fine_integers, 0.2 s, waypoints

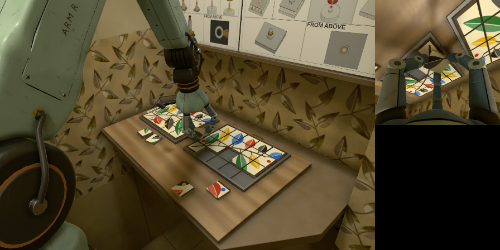R 486 76 876, 12 -3 -99, 99 5 12, 45, tips 0 -29 146, 28 16 146, -27 15 146. Base. Camera -68 -288 1294, 70 50 -51, 54 -84 -9
48612,7590,87583,20849,21980,888,4529,0,-2918,14552,2788,1562,14647,-2709,1463,14568,0,0,0

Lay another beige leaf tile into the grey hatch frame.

48175,1791,87115,22965,19492,1196,3053,0,-1903,14171,910,726,13949,-1091,647,13951,-9,0,0
